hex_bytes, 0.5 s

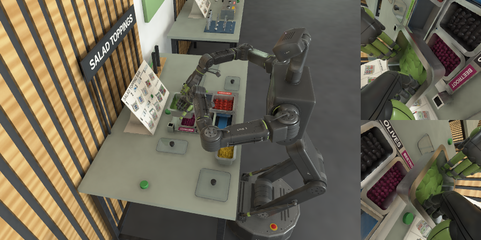R 3 1016 1346, -44 81 39, -35 25 -90, 79, tips 15 -1 124, 21 94 125, 4 94 125, -12 95 122, -28 96 107. L -43 1014 1129, -55 81 -19, -6 -26 -96, 80, tips 15 1 125, 21 -95 125, 4 -94 125, -13 -95 121, -27 -93 108. Base. Camera 2019, -3 68 73, 100 5 0

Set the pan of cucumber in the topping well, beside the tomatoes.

8017F88077FA80480353A8008008008008008008008008008008008008008008007FF7F67FF7FA8028055278008008008008008008008008008008008008008008003E73BB80D
